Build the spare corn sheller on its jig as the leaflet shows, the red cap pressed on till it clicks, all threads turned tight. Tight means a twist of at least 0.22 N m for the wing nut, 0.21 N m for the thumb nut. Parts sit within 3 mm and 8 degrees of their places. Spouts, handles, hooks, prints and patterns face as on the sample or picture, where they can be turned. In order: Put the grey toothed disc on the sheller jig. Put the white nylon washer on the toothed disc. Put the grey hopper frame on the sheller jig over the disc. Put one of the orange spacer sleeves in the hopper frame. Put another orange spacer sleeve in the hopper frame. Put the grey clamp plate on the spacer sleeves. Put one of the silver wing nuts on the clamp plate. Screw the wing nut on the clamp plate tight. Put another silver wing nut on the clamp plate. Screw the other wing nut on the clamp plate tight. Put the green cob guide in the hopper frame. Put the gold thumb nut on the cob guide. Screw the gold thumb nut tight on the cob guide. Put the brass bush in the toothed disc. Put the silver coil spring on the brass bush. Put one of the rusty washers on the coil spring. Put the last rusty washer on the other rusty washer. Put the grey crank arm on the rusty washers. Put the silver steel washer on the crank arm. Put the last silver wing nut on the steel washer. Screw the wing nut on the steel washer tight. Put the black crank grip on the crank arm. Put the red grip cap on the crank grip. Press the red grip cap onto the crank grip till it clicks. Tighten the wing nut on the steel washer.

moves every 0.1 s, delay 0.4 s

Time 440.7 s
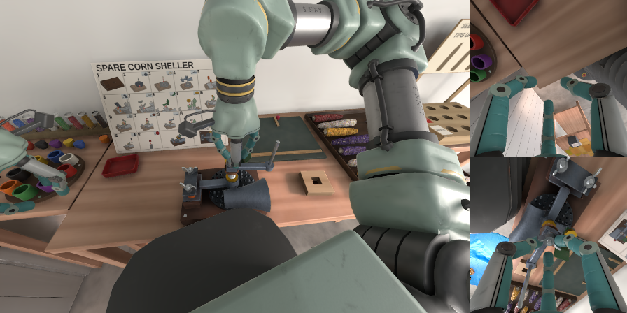C548 R498566310501600500508500600024t500481646i519509647m483509646e562514335 L401569289500600500599500512045t500530646i527485647m474484646e362520231 E478547

R498499494500571500500t500501500
R497500495500572500500i496501499
R497500496500572500500
R496500497500572500500
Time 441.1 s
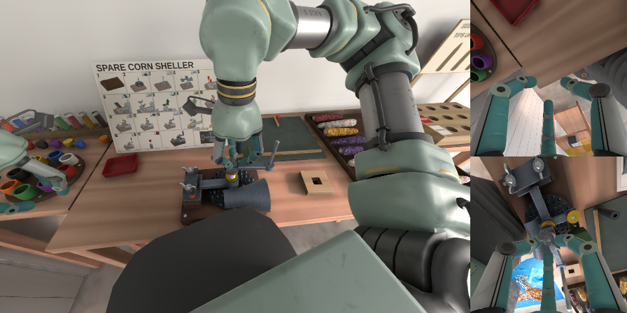C548 R498566308500600500578500562023t500480647i518509647m483509646e562516336 L401569289500600500599500512045t500530646i527485647m474484646e362520231 E478547

R496499498500571500500i496501498
R496499500500571500500
R496499501500571501500i497501499
R497499502500572500500t500501499
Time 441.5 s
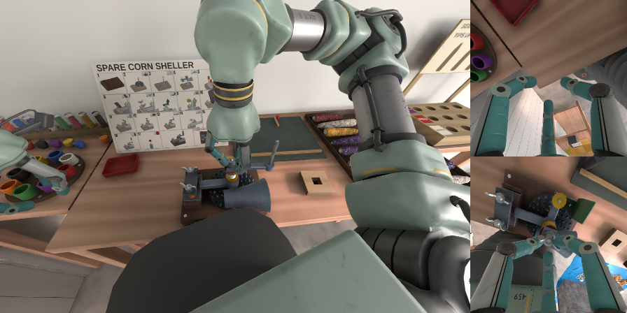C548 R496566307500600500599500485023t500481647i517509647m483509646e559518337 L401569289500600500599500512045t500530646i527485647m474484646e362520231 E478547

R497499502500571500500
R498499503500571500500
R499499504500571500500t500501500e495513505
R500499505500572500500i499500500
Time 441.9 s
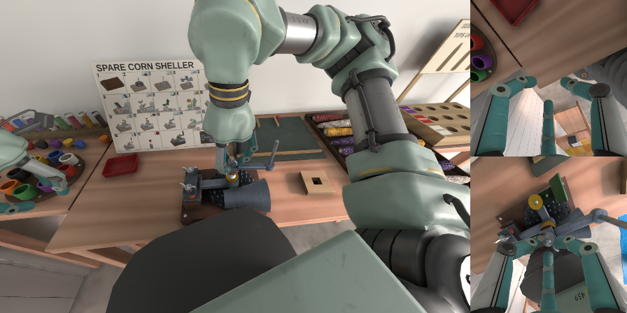C548 R495566307500600500564500423022t500481647i515510646m483509646e556520338 L401569289500600500599500512045t500530646i527485647m474484646e362520231 E478547

R501499505500572500500
R502499505500571500500i500499500
R503499504500571500500
R504499504500571500500
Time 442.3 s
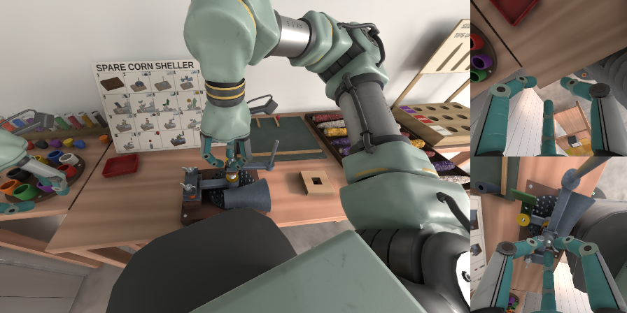C548 R493566308500600500478500403022t500481647i515510646m483509646e554523339 L401569289500600500599500512045t500530646i527485647m474484646e362520231 E478547

R505499503500568500500i500499500
R505499501500548500500
R503499500501526500500
Rt500499500i499498500
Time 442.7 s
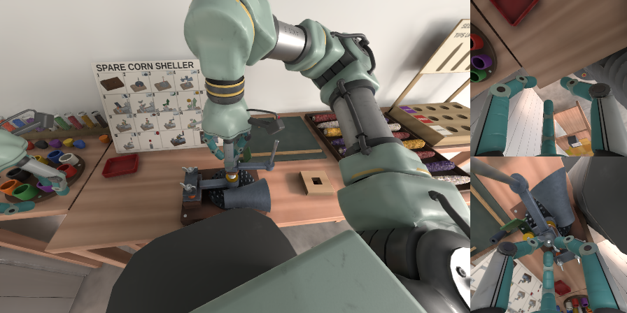C548 R494566310500600500413500450022t500482647i516510646m483509646e553527341 L401569289500600500599500512045t500530646i527485647m474484646e362520231 E478547

hold
hold
hold
R500494498500477500500
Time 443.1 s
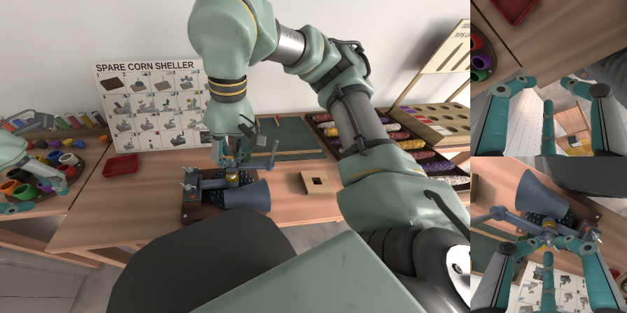C548 R494566311500600500400500500022t500482646i516510647m483509646e553530341 L401569289500600500599500512045t500530646i527485647m474484646e362520231 E478547

R499488496500455500500
R498483495500436500500
R498483495500431500500i500499499
R499488495500429500500i500501499
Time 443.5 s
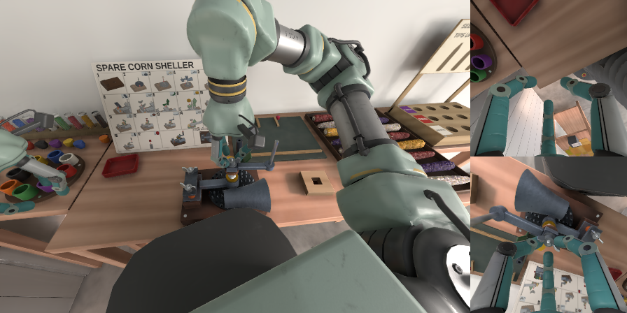C548 R494566311500600501400500501022t500482646i516509647m483509646e553530341 L401569289500600500599500512045t500530646i527485647m474484646e362520231 E478547

R501493495500429500500i501501500
R503497495500429500500
R504499496500429500500e505495498
R504499497500429500500
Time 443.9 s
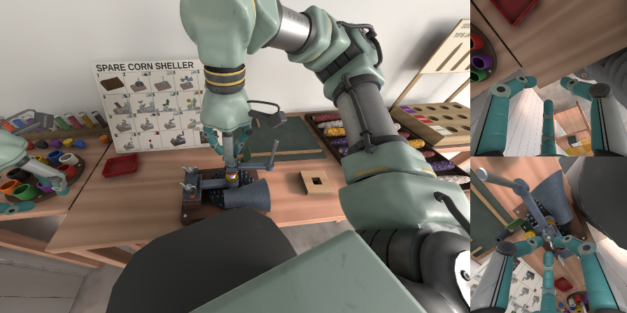C548 R493562310500600501423501437022t500481646i516508646m483509646e553523340 L401569289500600500599500512045t500530646i527485647m474484646e362520231 E478547

R503499498500429500500
R503499498500429500500
R503499498500428500500
R503499498500428500500
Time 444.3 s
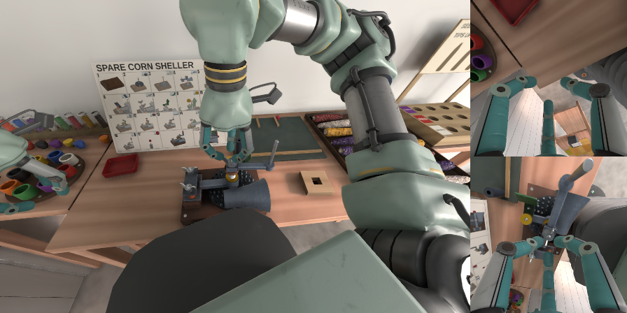C548 R494561308500600500494500400022t500481646i516509646m483509646e555519338 L401569289500600500599500512045t500530646i527485647m474484646e362520231 E478547

R503499499500429500500
R502499499500429500500
R502499499500429500500
R501499499500429500500
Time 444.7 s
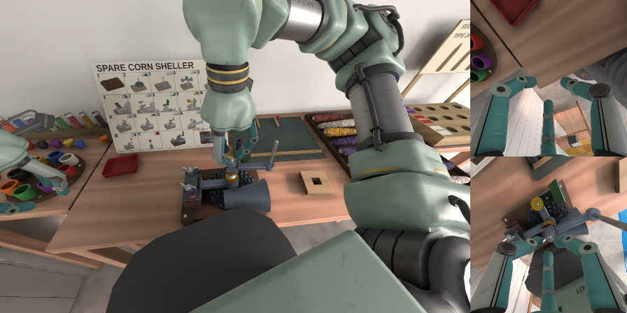C548 R495561308500600500561500421022t500481646i516509646m483509646e557517337 L401570289500600500599500512045t500530646i527485647m474484646e362520231 E478547

R501499499500429500500
R501499498500429500500
R502499498500429500500
R503499497500429500500
